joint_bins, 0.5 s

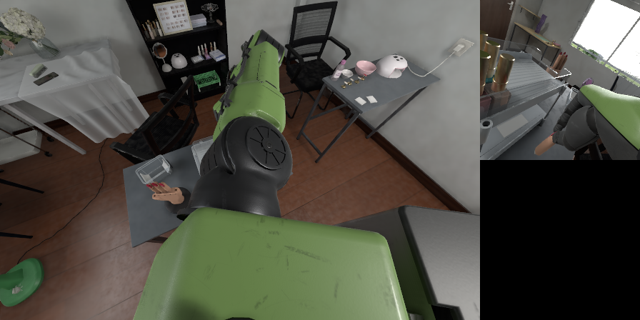R joints -62 86 52 78 47, 212 -576 922, 4 22 -97, 62 76 20, 0, tips 14 42 124, 18 54 125, 7 45 63, -10 43 56. Torso joints 769. Base. Head -82 60. Camera 59 -66 1506, 7 -49 -87, -99 -14 0

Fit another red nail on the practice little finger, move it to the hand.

136 178 183 99 124 0 129 128 128 128 128 128 128 128 128 128 128 128 128 128 128 128 128 128
